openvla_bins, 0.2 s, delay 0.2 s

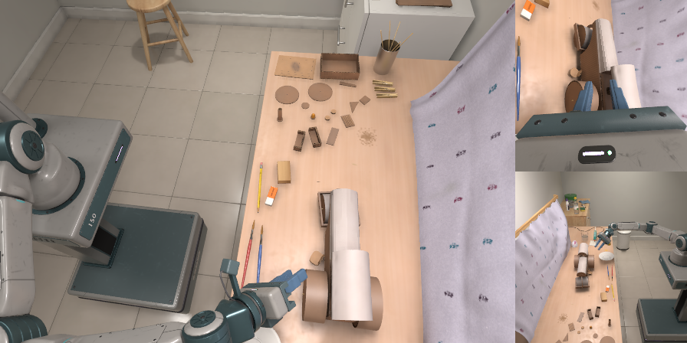R 75 216 647, 68 -22 70, 63 -29 -72, 28. Camera 889, -5 -48 -88

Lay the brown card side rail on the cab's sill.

128 128 128 128 128 129 174
